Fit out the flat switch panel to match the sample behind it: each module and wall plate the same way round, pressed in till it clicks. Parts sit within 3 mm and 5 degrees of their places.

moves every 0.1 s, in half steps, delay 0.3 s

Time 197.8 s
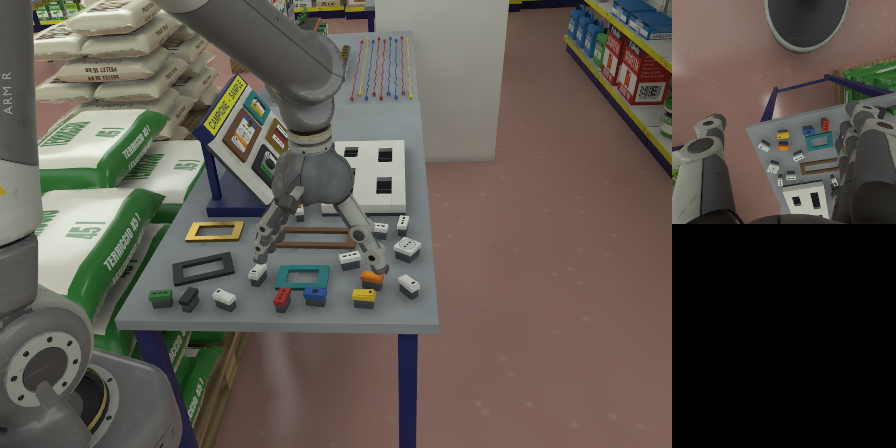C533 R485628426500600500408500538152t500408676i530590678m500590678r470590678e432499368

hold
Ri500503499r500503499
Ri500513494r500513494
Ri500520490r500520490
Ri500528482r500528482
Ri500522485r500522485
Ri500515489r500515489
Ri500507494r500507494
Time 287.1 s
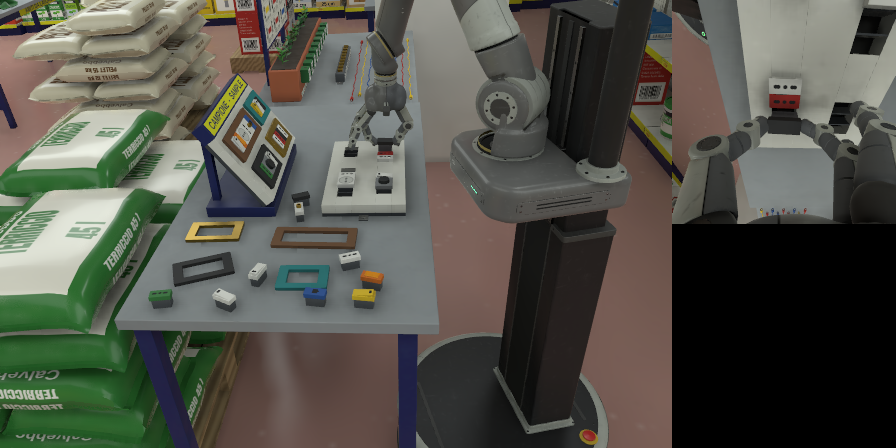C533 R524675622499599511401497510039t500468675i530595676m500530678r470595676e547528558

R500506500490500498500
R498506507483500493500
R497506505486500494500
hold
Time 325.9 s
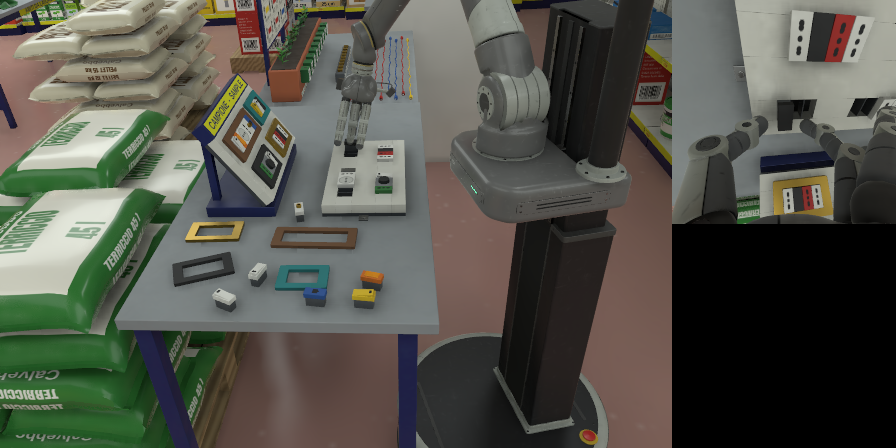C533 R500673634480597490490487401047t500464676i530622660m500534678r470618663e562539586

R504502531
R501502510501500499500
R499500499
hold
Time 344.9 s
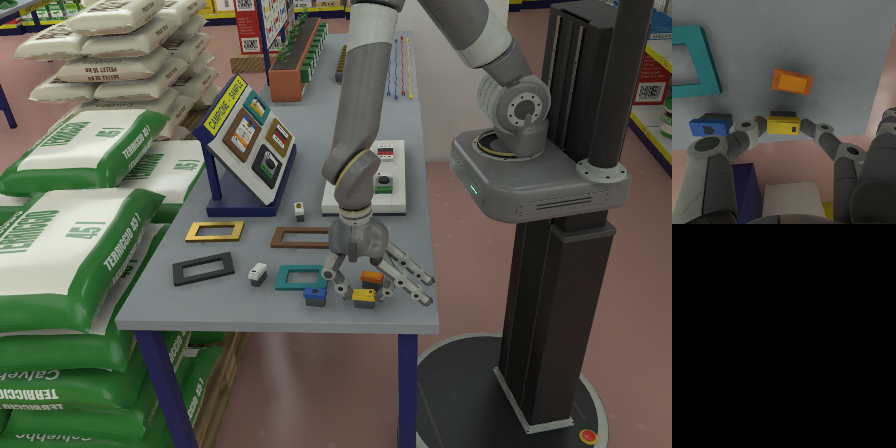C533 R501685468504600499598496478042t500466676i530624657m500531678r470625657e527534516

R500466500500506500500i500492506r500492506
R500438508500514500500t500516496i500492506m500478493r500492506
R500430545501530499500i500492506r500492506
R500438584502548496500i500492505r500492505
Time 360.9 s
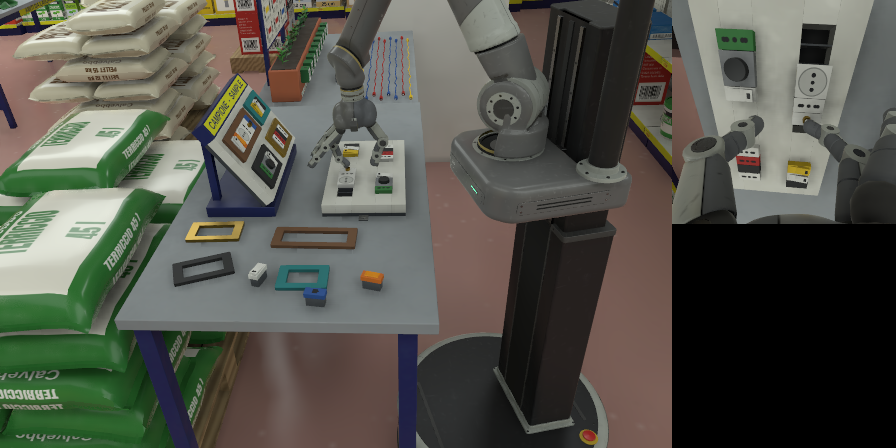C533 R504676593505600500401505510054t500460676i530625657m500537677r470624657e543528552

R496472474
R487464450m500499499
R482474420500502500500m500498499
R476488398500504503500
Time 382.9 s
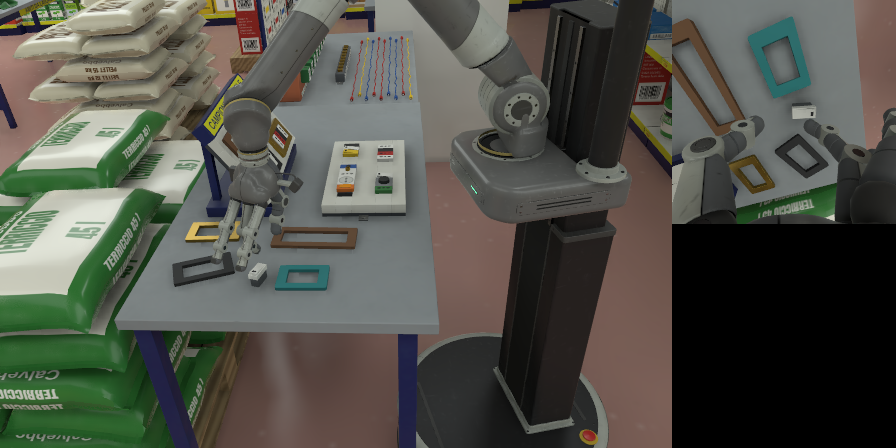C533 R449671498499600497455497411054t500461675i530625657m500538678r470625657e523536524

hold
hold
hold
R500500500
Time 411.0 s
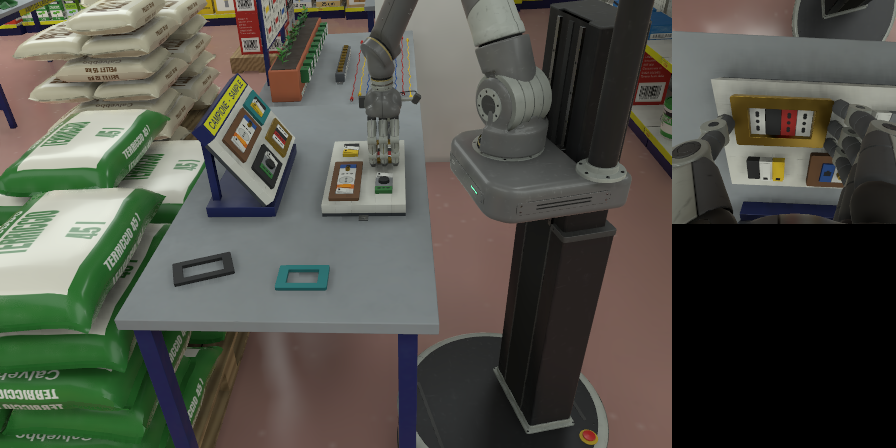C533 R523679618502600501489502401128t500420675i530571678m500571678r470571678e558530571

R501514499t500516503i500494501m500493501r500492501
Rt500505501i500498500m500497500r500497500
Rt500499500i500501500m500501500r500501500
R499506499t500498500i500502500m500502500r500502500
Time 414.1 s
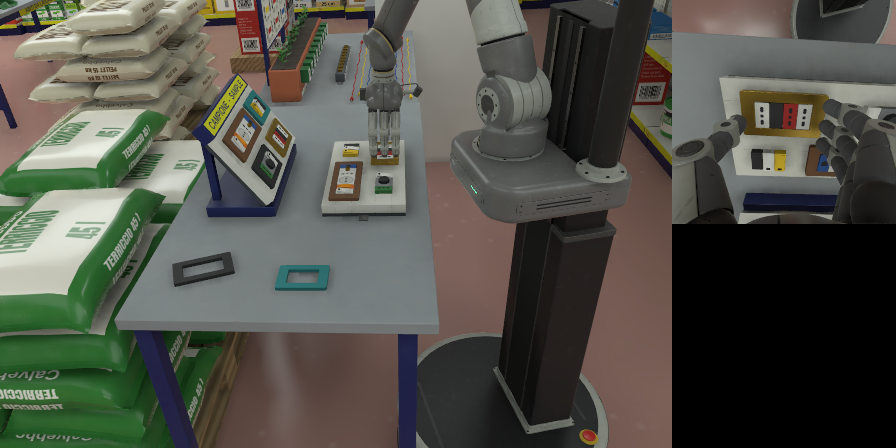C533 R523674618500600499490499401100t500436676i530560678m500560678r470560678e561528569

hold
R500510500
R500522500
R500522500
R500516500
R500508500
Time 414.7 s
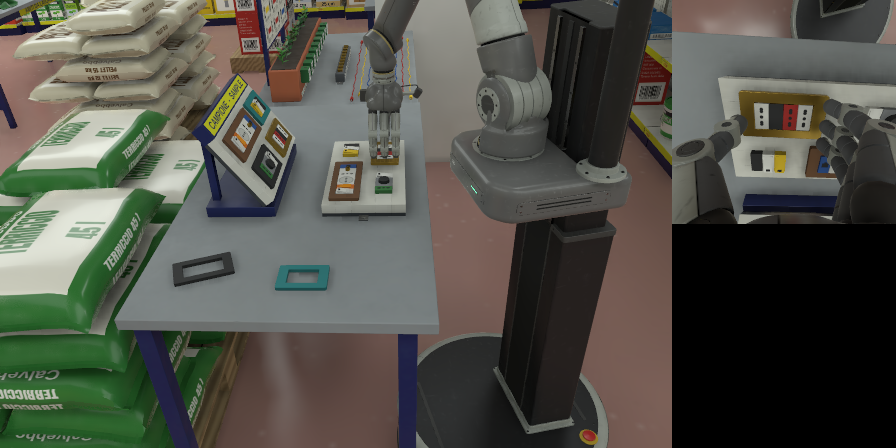C533 R523675618500600499490499401099t500437676i530560678m500560678r470560678e561529570

hold
R500504497500500500500
hold
R500502497
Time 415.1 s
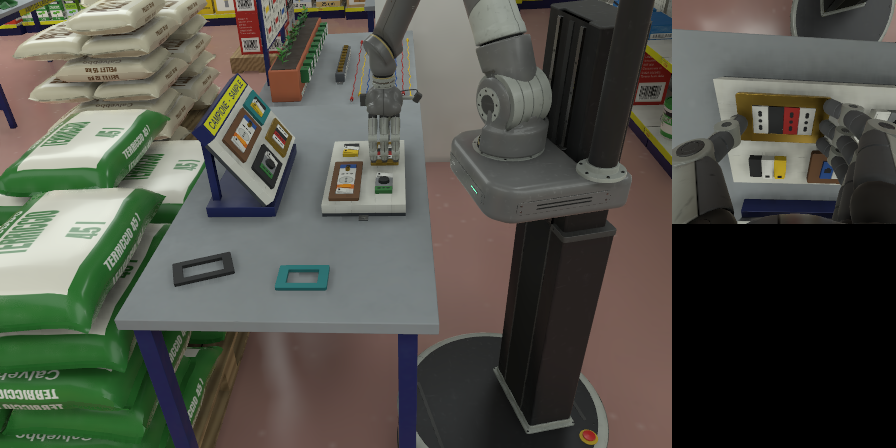C533 R523679619500600499490499401099t500437676i530560678m500560678r470561678e560530572

R500490500
R497474497t500496499i500505500m500505500r500504500
R481464479500500500500t500488499i500513500m500513500r500512500
R461462460t500482500i500516500m500516500r500515500
R438476437t500486501i500514500m500514500r500514500
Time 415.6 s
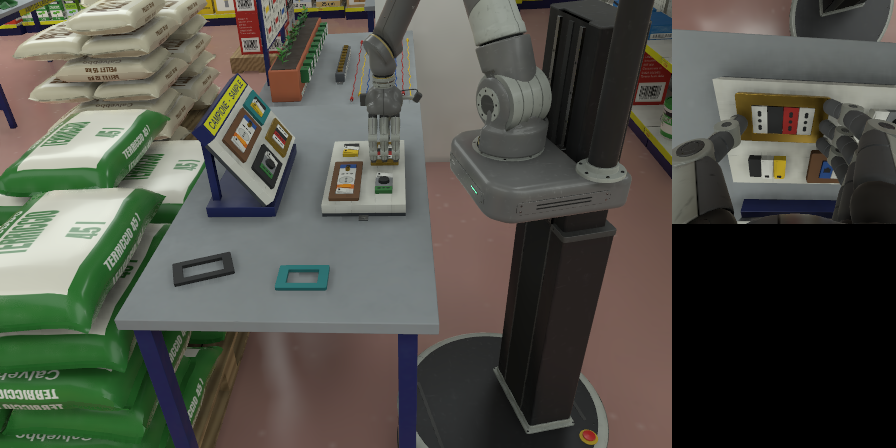C533 R523678619500600499490499401099t500437676i530560678m500560678r470560678e560530572

R422490422t500490501i500510500m500510500r500510500
R415498415t500493500i500505500m500505500
R414500413
R416500412t500498499
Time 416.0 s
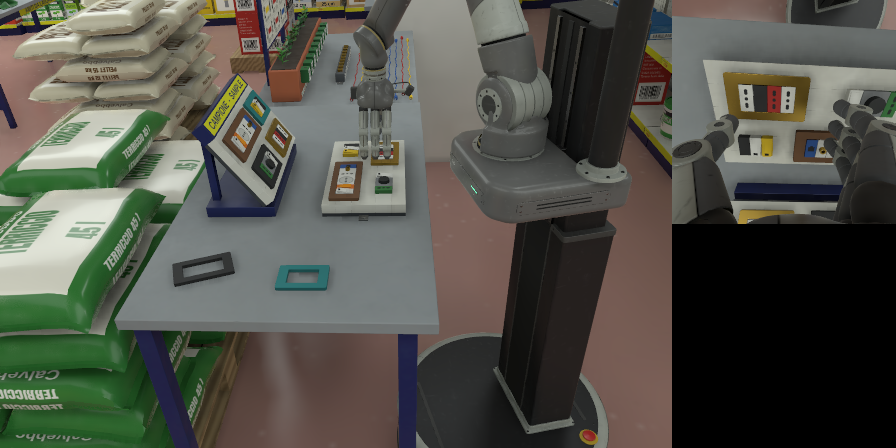C533 R515671610500600499490499401129t500423676i530575678m500575678r470575678e559526564

R414500413
R415500415
R415500415
R415500415499502501500
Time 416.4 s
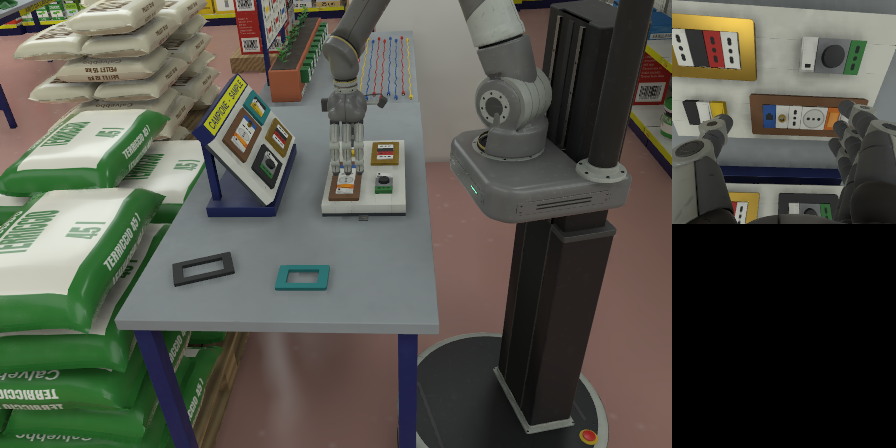C533 R496670591500600499490499401140t500417676i530580678m500580678r470580678e551526558

R415500415499510501500
R414500413500524500500
R415500415501538501500
R415500415500546503500
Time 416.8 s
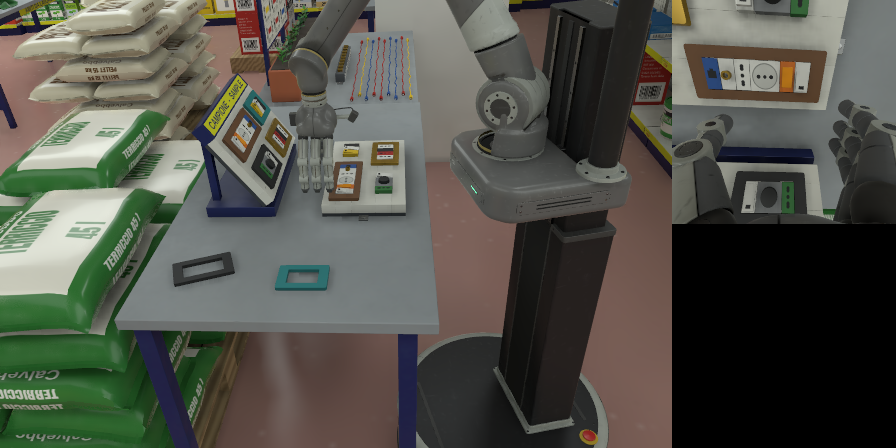C533 R477670571500600499489499401140t500417676i530580678m500580678r470580678e541529553

R415500415499550501500
R414498413499552501500
R414500413501554501500
R415500415501554501500
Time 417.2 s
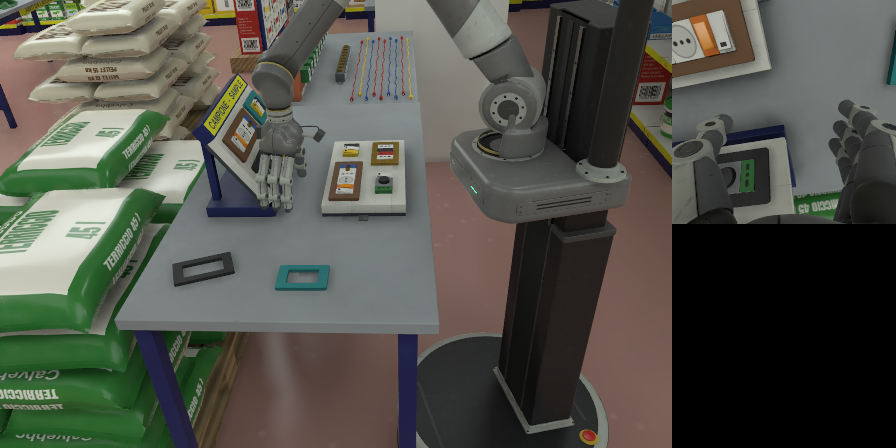C533 R457670552500600499463499407140t500417676i530580678m500580678r470580678e529534545

R415500415499554501500
R415500415500552503500
R415502415500548503500
R418506415500544503500
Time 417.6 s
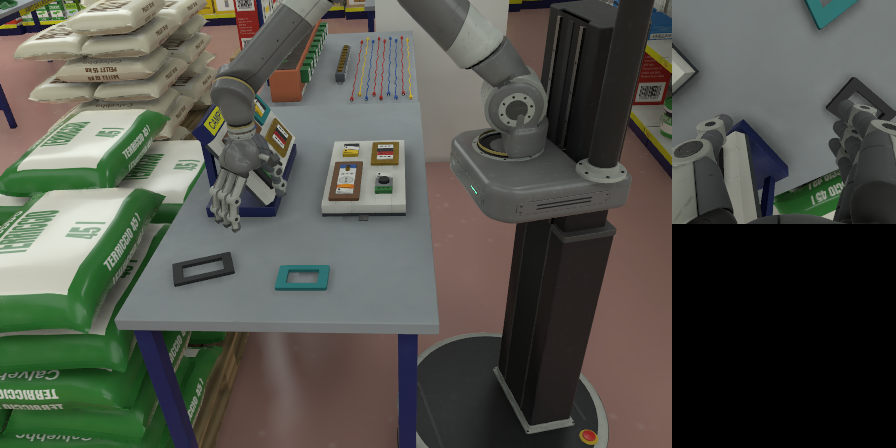C533 R438670532500600500428500431140t500417676i530580678m500580678r470580678e517542533

R423512424500538503500
R448526448499522501500
R473536476499508501500
R490524492
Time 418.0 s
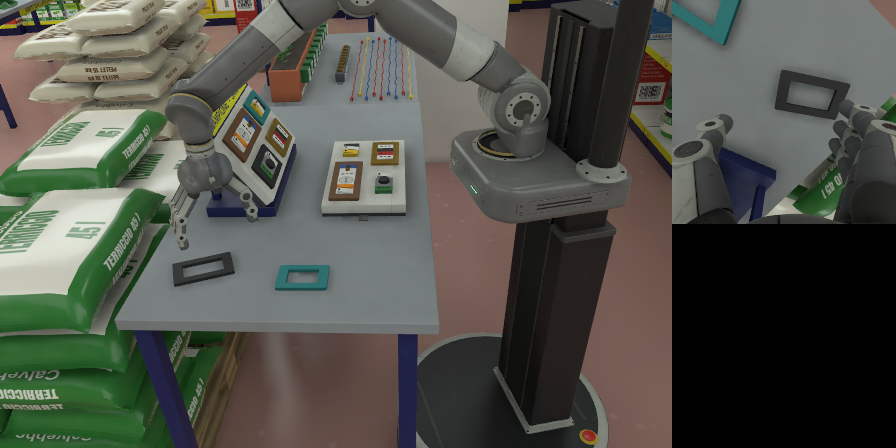C533 R419671513500600500407500464140t500417676i530580678m500580678r470580678e506554520

R497506500
hold
hold
hold
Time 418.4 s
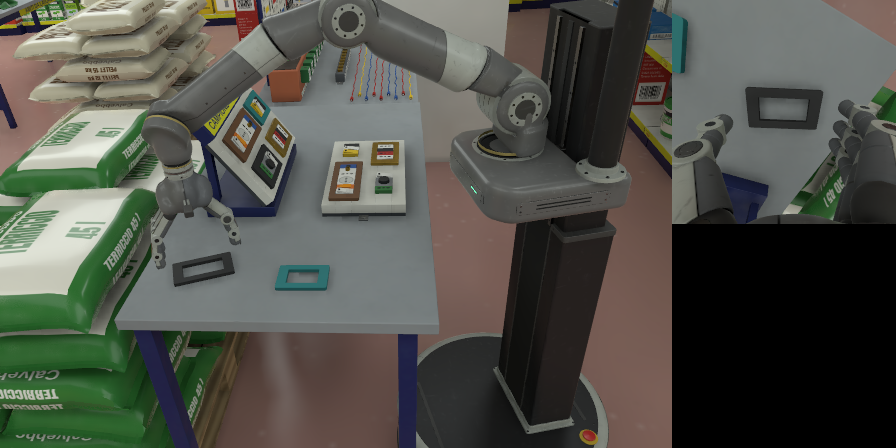C533 R411677505500600500403500474140t500417676i530580678m500580678r470580678e500563515

hold
R501524501
R501546501
R500550500
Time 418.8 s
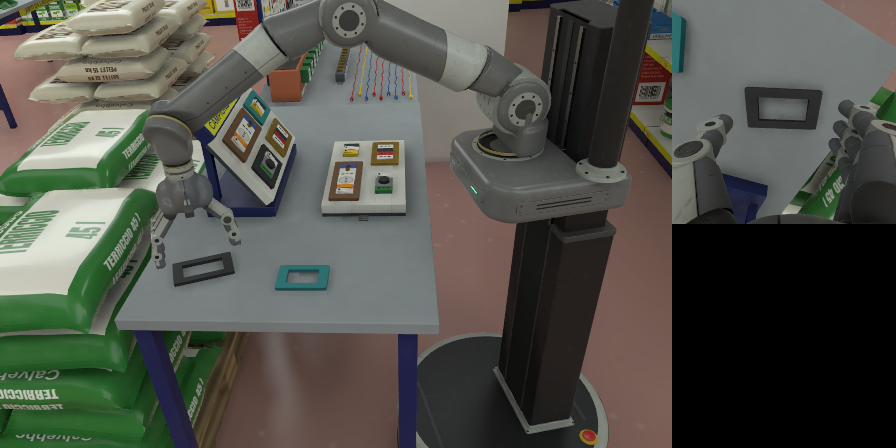C533 R411677505499600499404499474140t500417676i530580678m500580678r470580678e500563516

R499538499
R500528500
R500520500t500505500i500496500m500496500r500496500
R501514501t500506500i500495500m500495500r500495500
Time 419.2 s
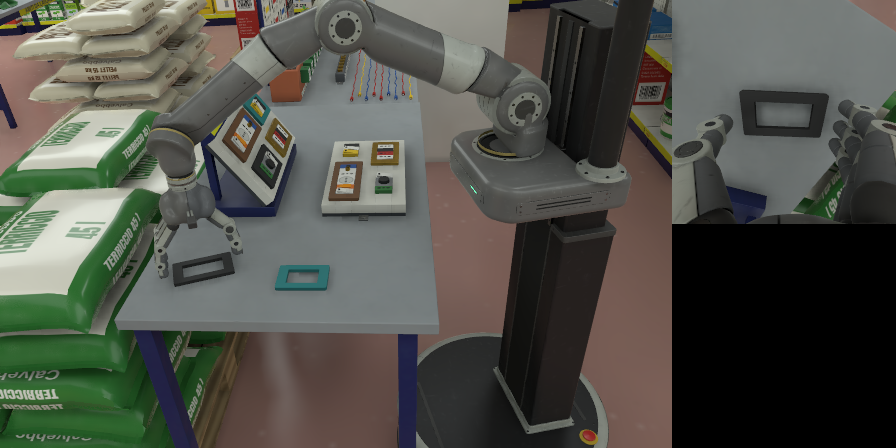C533 R411685506499600499404499474140t500417676i530580678m500580678r470580678e498567516

R501508501r500495500
Ri500496500m500496500r500495500
R499504501t500504501i500496500m500495500r500495500
Rt500499501i500495500r500495500
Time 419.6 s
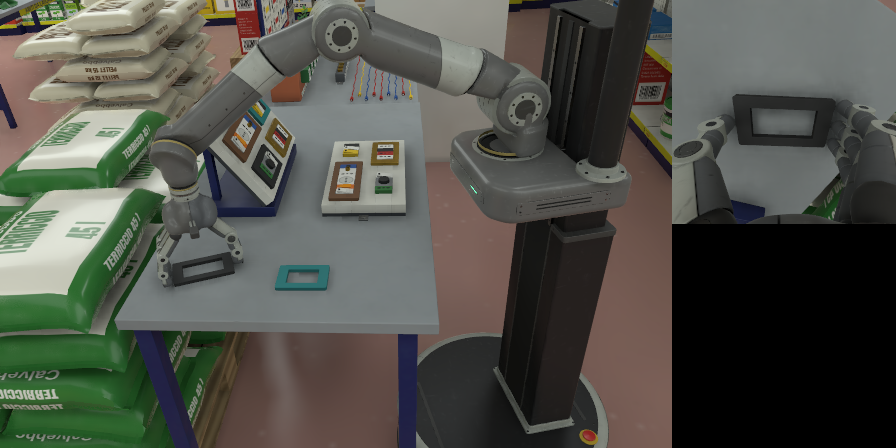C533 R411689506499600499404499474134t500420676i530577678m500577678r470577678e496569516

Ri500499500m500499500r500499500
Rt500508502i500498501m500498501r500498501
Rt500516503i500496501m500496501r500495501
R500504500t500521503i500492502m500492502r500492502
Ri500492501r500491501
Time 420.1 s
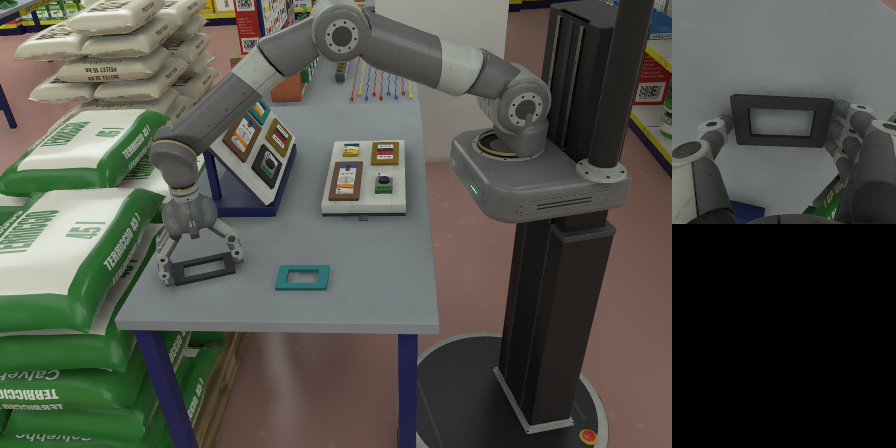C533 R411690506499600499404499473131t500418676i530573678m500573678r470573678e496570516

R500502500t500519502i500490501m500490501r500490501
R500490500
R500472500
R503442503500496500500i500491501
R514424509500490500500
R545432529500484500500
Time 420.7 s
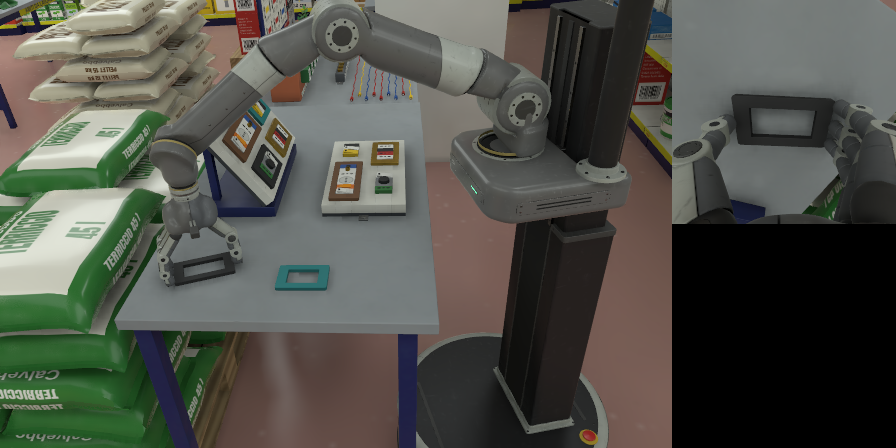C533 R411689506499600499404499474128t500422676i530573678m500573678r470573678e496569516

R581454551500476500500
R599474565500470500500
R604488565500468497500
R604498565500468497500
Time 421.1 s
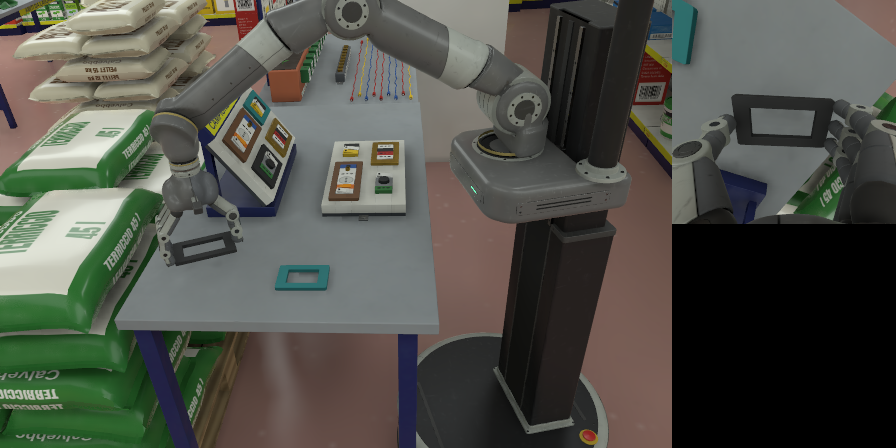C533 R416675509499600499406499466128t500422676i530573678m500573678r470573678e503558518

R604500565500466497500
R604500568500466497500
R603500566500464497500
R603500566500464497500
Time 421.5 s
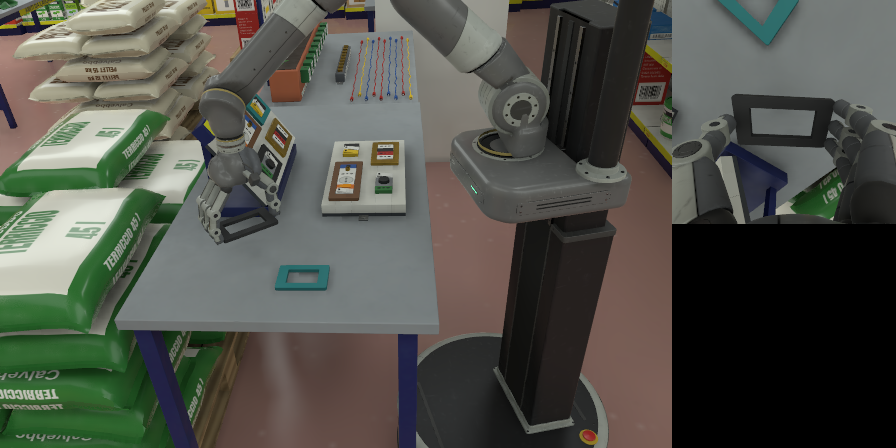C533 R438672523498600499417498445127t500422676i530573678m500573678r470573678e517541528

R604500565501464499500
R604500565501464499500
R603500566500464497500
R603500566500464497500
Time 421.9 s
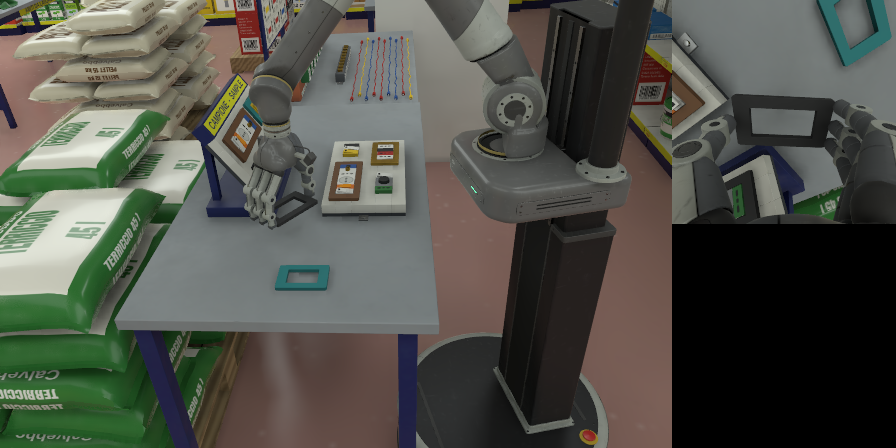C533 R462672538499600499436498424127t500422676i530573678m500573678r470573678e531531536

R603500566500466497500
R603500566501468499500
R601500565501470499500
R600502563500474497500
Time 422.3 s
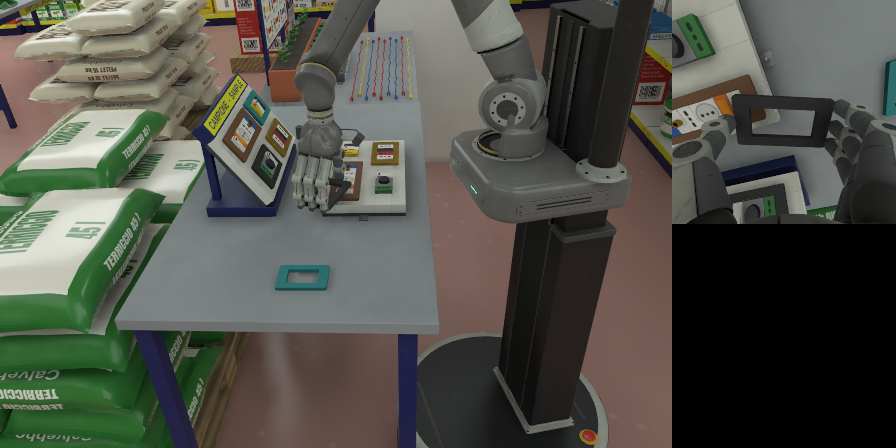C533 R485672553499600499460498408127t500422676i530573678m500573678r470573678e546524542

R593506559500478497500
R568516546501486499500
R542522529501494499500
R519514512
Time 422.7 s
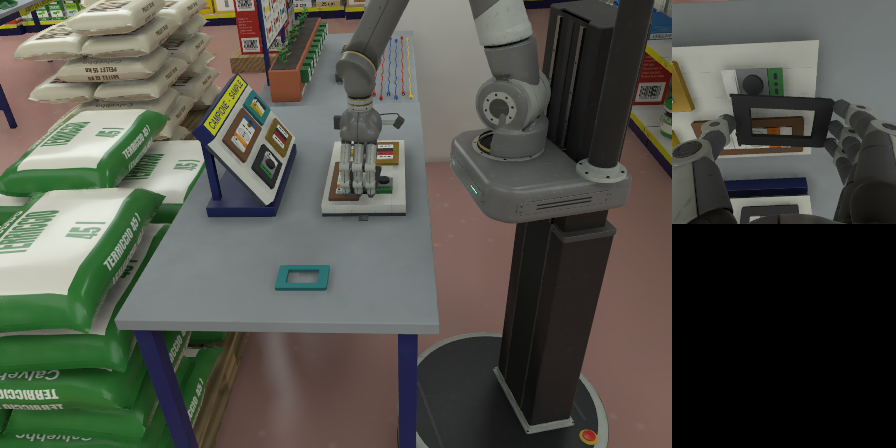C533 R508672567499600498483498402127t500422676i530573678m500573678r470573678e558521545

hold
R500500500
hold
hold
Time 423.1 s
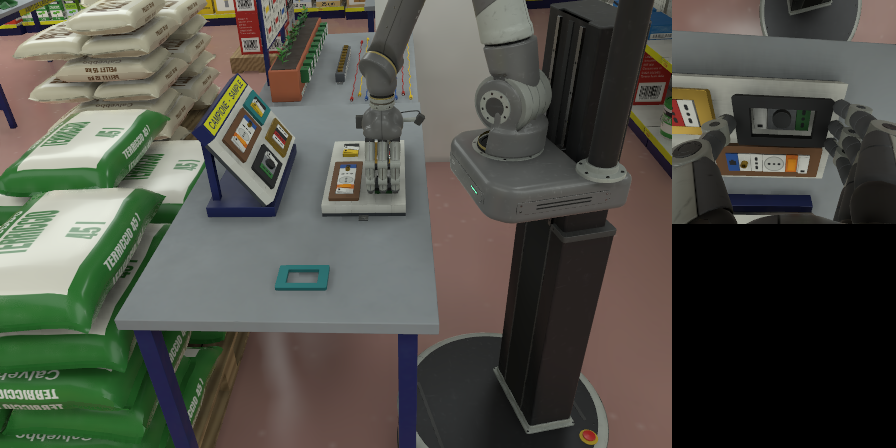C533 R519676574500600499490499401127t500422676i530573678m500573678r470573678e561521548

hold
hold
R504504502497500511500
R508508506493500519500
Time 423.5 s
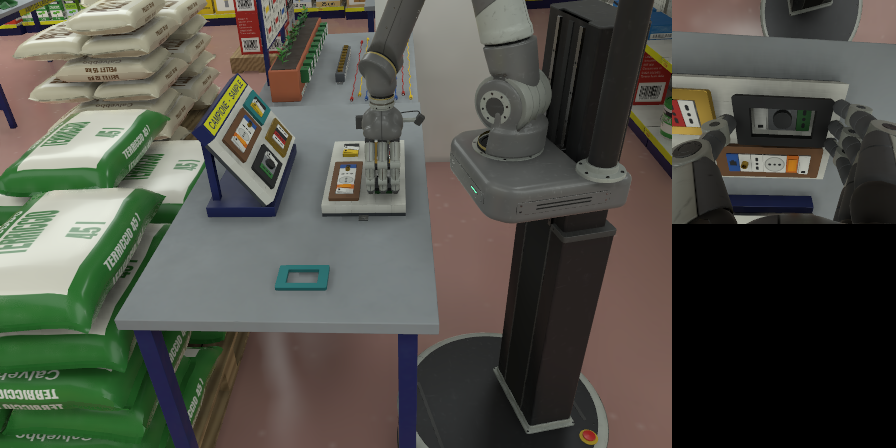C533 R519676574500600499490499401127t500422676i530573678m500573678r470573678e560521548

R508508506495500515500
R501508501
R496506496
R495504494501500499500
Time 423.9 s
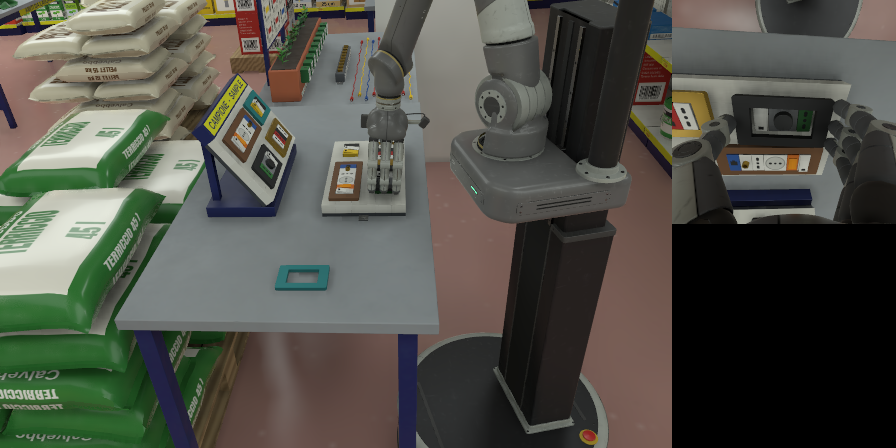C533 R520677575492600496490495401127t500422676i530573678m500573678r470573678e563521550

R496506496505500493500
R495508497508500488500
R496508498506500486500
R499506501502500487500
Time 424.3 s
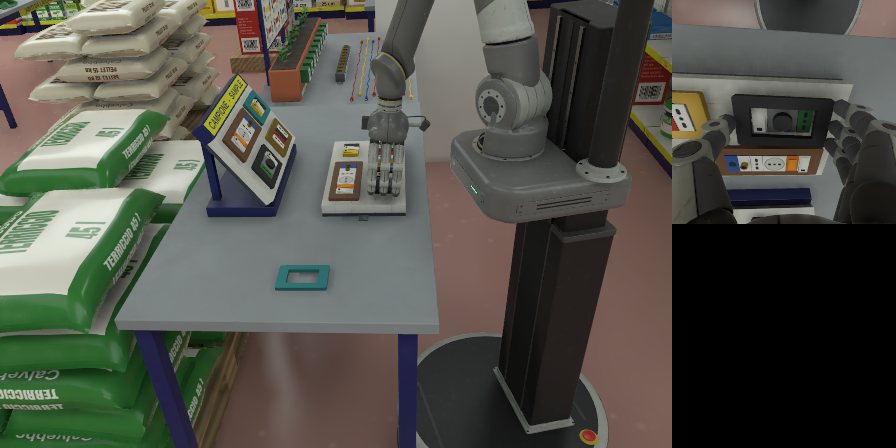C533 R519678575491600497490496401127t500422676i530573678m500573678r470573678e563521551

R500504503
R499502501
hold
hold
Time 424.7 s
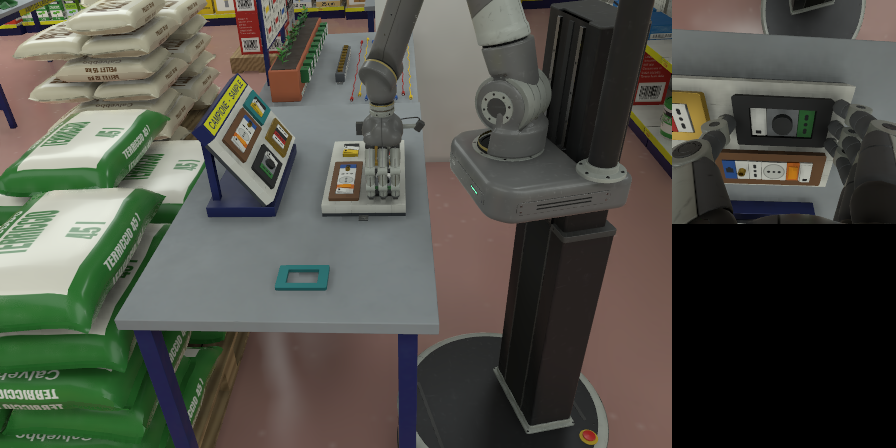C533 R519680574501600500490500401127t500422676i530573678m500573678r470573678e556522550

R500508500
R500514500t500513502i500493501m500493501r500492501
R500510500t500504501i500498501m500498501r500497501
R500508500501500499500t500499500i500501500m500501500r500501500
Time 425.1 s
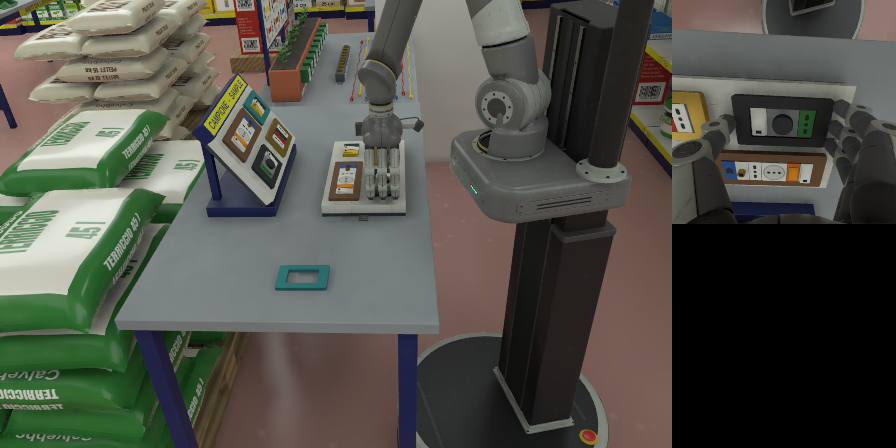C533 R519680575501600500490500401127t500422676i530573678m500573678r470573678e556523550

Rt500498500i500502500m500502500r500502500
Rt500497500i500503500m500503500r500503500
R500506500i500502500
hold
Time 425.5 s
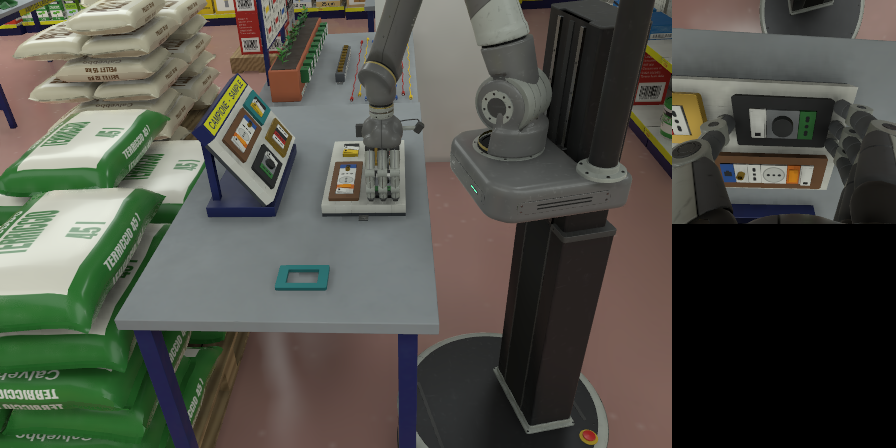C533 R519681574501600499490499401130t500420676i530574678m500574678r470574678e555523552

hold
hold
Ri500501500
Rr500502501
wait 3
R501492499
R499476496t500506500i500496500m500495500r500497500
